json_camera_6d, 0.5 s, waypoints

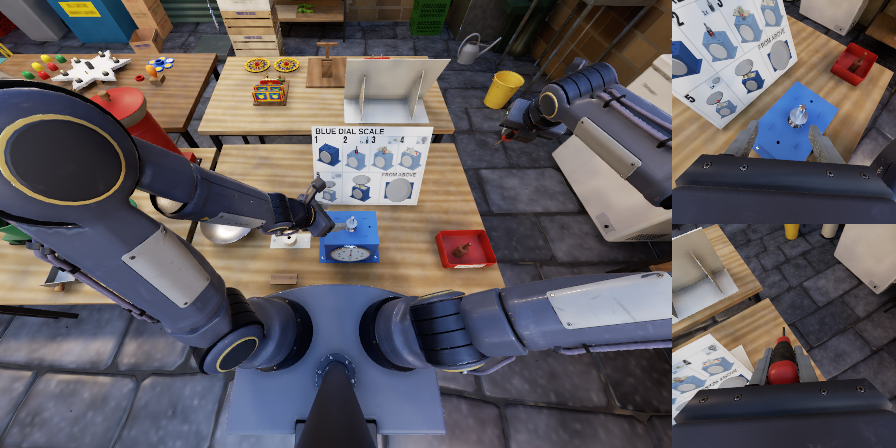R 464 -238 582, 31 -10 95, 88 40 -24, 29. L -6 -22 648, 55 0 84, 58 72 -38, 72. Base. Head 0 62. Camera 788, 0 -47 -88
{"right": {"position": [0.464, -0.238, 0.582], "rotation": [0.357, -0.910, -0.214, 0.883, 0.403, -0.242], "gripper": 0.029}, "left": {"position": [-0.006, -0.022, 0.648], "rotation": [0.598, -0.698, -0.395, 0.584, 0.716, -0.382], "gripper": 0.072}, "base": [0.000, 0.000, 0.000], "head": [0.000, 1.080]}

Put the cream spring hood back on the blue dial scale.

{"right": {"position": [0.465, -0.239, 0.583], "rotation": [0.357, -0.909, -0.214, 0.883, 0.403, -0.242], "gripper": 0.000}, "left": {"position": [-0.175, 0.045, 0.750], "rotation": [0.514, -0.811, -0.280, 0.749, 0.583, -0.314], "gripper": 0.072}, "base": [0.000, 0.000, 0.000], "head": [0.001, 1.078]}
